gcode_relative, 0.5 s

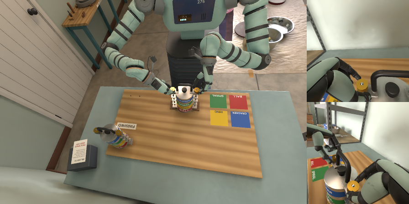R 454 -76 180, -35 45 -82, 79 61 0, 10, tips 13 23 104, 13 55 105, 6 37 54. L 447 41 181, 31 -49 -82, -84 -54 0, 19, tips 13 -17 105, 13 -61 105, 5 -37 62. Base. Camera 835 16 775, -44 -25 -86, -17 97 -19

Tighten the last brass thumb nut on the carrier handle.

T1 G91 G1 X0.0 Y0.0 Z0.0 A0.0 B0.0 C0.0 S0.0
T1 M100 (thumb) -0.2 -0.1 0.0
T1 M100 (index) -0.1 -0.4 0.1
T1 M100 (middle) -1.0 -1.0 3.8
T2 G91 G1 X0.5 Y0.7 Z-0.2 A0.0 B-0.2 C-2.5 S18.9
